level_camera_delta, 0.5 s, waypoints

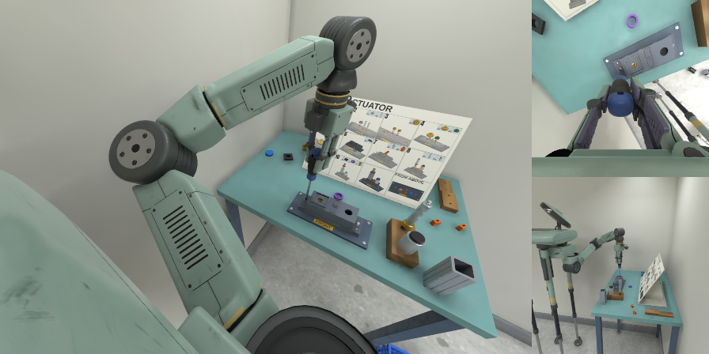R 131 283 371, 0 100 1, 55 1 -83, 31. Base. Camera 486, 0 68 73, 100 0 0

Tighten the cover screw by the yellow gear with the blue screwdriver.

R499503501498625500469 B500500500
